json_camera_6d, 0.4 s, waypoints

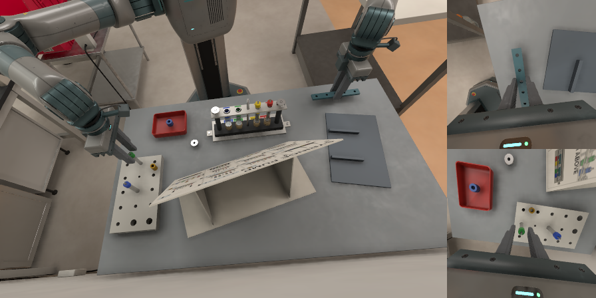R -299 17 661, 10 46 88, 7 88 -47, 34. L 420 -209 765, 10 45 89, 7 88 -46, 23. Camera 659, -10 -46 -88
{"right": {"position": [-0.299, 0.017, 0.661], "rotation": [0.992, -0.112, -0.060, 0.071, 0.881, -0.468], "gripper": 0.034}, "left": {"position": [0.420, -0.209, 0.765], "rotation": [0.992, -0.112, -0.059, 0.072, 0.884, -0.462], "gripper": 0.023}}

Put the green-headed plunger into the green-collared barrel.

{"right": {"position": [-0.299, 0.017, 0.661], "rotation": [0.992, -0.112, -0.060, 0.071, 0.881, -0.468], "gripper": 0.000}, "left": {"position": [0.419, -0.210, 0.764], "rotation": [0.992, -0.112, -0.059, 0.072, 0.884, -0.461], "gripper": 0.013}}
